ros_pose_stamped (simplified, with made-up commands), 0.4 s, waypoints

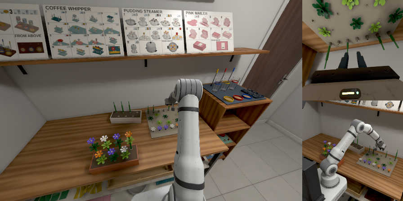R 755 -213 172, 58 -9 -81, 14 99 0, 26. Base. Camera 10 131 765, 81 -18 -56, -21 -98 0
pose: {position: {x: 0.7548, y: -0.2128, z: 0.1716}, orientation: {x: 0.068, y: 0.948, z: -0.025, w: 0.309}}
gripper: {position: 0.0256}
base: {forward: 0.0000, left: 0.0000, turn_left: 0.000}

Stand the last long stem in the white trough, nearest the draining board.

pose: {position: {x: 0.8001, y: -0.3623, z: 0.1413}, orientation: {x: 0.106, y: 0.939, z: -0.042, w: 0.323}}
base: {forward: 0.0002, left: 0.0000, turn_left: 0.000}
